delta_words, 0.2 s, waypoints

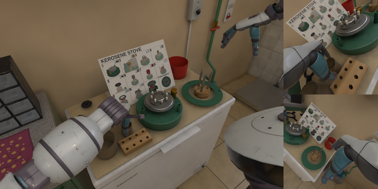R 441 397 753, 1 100 -1, -75 1 66, 119, tips 21 -14 152, 30 130 154, 6 130 155. L -109 650 518, 0 100 0, 6 0 -100, 43, tips 22 -15 154, 22 -103 155, 9 -55 93. Camera 720, -4 66 75, 100 5 0

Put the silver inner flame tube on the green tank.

Rt500500500i500500500 L down 2 close 6t500495500i500504500m500500500
